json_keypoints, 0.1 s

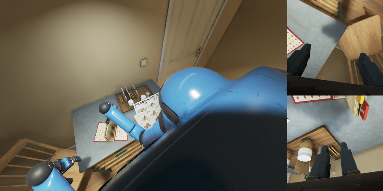R 549 -220 183, 33 -30 -90, 67 74 0, 23. L 432 191 203, 19 -1 -98, 5 100 0, 94. Base. Head -50 50. Camera 80 -59 902, 41 -49 -77, -77 -64 0
{"right": {"points": [509.7, -183.7, 290.7, 534.1, -235.7, 183.1, 563.4, -203.6, 183.1]}, "left": {"points": [409.0, 192.3, 320.3, 435.1, 247.7, 202.4, 429.5, 133.9, 202.8]}, "base": [0.0, 0.0, 0.000], "head": [-0.873, 0.879]}

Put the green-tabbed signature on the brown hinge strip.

{"right": {"points": [517.8, -235.2, 294.9, 544.4, -285.0, 186.9, 571.8, -251.7, 186.8]}, "left": {"points": [409.2, 192.7, 320.2, 435.2, 248.1, 202.3, 429.7, 134.3, 202.6]}, "base": [0.0, 0.1, 0.000]}
